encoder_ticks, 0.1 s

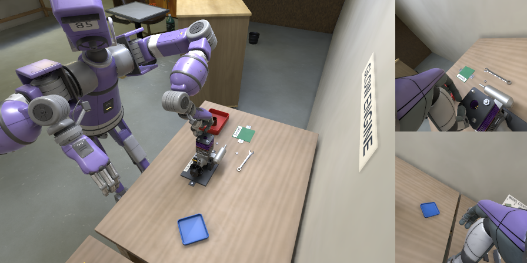R joints 124 80 -77 132 77 -83 53, 428 -273 262, 0 0 -100, 100 -1 0, 69, tips 15 5 125, 21 89 125, 4 89 126, -12 89 122. L joints 137 20 -118 106 92 -101 158, 468 124 159, 0 1 -100, -18 -98 -1, 3, tips 17 -34 106, 18 -60 108, 6 -43 74, -10 -40 66. Torso joints 442. Base. Camera 876 -425 796, -46 58 -68, 79 61 -1
3457,2960,1169,3553,2919,1109,2648,69,15,5,125,21,89,125,4,89,126,-12,89,122,3609,2280,710,3248,3098,894,3845,3,17,-34,106,18,-60,108,6,-43,74,-10,-40,66,442,0,0,2048

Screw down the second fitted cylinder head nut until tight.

3457,2960,1169,3553,2919,1108,2649,69,15,5,125,21,89,125,4,89,126,-12,88,122,3607,2288,712,3252,3093,900,3838,0,17,-37,107,19,-55,108,6,-44,73,-10,-40,66,442,0,0,2048
